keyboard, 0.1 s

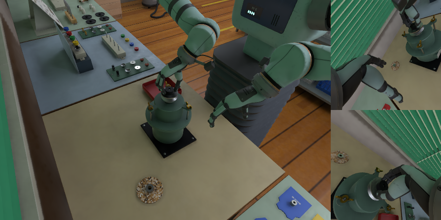R 21 444 516, 0 100 0, -98 0 -19, 26, tips 13 20 104, 20 59 106, 5 59 106. L 178 409 357, 0 100 0, 97 0 23, 81, tips 13 10 103, 20 -89 104, 5 -89 105. Base. Camera 686, 1 73 69, 100 -2 0

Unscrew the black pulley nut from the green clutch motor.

R> x16 thumb 1 4 -1 index -1 -4 -1 middle 0 -5 -1
